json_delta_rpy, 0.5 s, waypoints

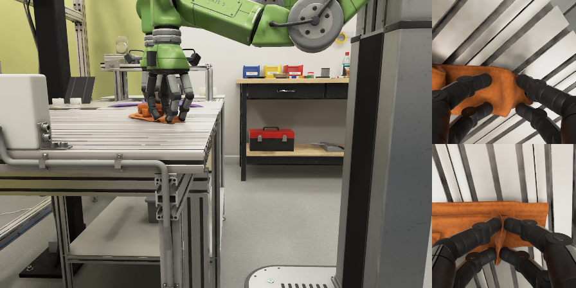R 475 -63 828, 1 0 -100, -15 -99 0, 0, tips 19 -9 146, 18 7 146, -18 1 145, -18 -16 145. L 409 124 816, 0 0 -100, -73 69 0, 25, tips 18 20 147, 18 -21 146, -18 -20 146, -18 22 146. Base. Camera 276 848 891, 4 -98 -19, -100 -4 -1

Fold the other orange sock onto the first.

{"right": {"position": {"x": 0.1, "y": -0.1, "z": -0.1}, "thumb": {"thumb_x": -0.6, "thumb_y": 10.9, "thumb_z": -4.9}, "index": {"index_x": 0.0, "index_y": -15.3, "index_z": -7.3}, "middle": {"middle_x": 0.0, "middle_y": -10.9, "middle_z": -6.1}, "ring": {"ring_x": 0.0, "ring_y": 11.2, "ring_z": -4.4}}, "left": {"position": {"x": 6.2, "y": -6.9, "z": -0.6}, "rotation": {"roll": 0.0, "pitch": 0.1, "yaw": 0.0}, "grip": 0.08, "thumb": {"thumb_x": 0.0, "thumb_y": -9.8, "thumb_z": -0.1}, "index": {"index_x": 0.0, "index_y": 6.9, "index_z": -0.2}, "middle": {"middle_x": 0.0, "middle_y": 7.9, "middle_z": -0.2}, "ring": {"ring_x": 0.0, "ring_y": -7.5, "ring_z": -0.1}}, "base": {"forward": 0.1, "left": -0.1, "turn_left": 0.0}}
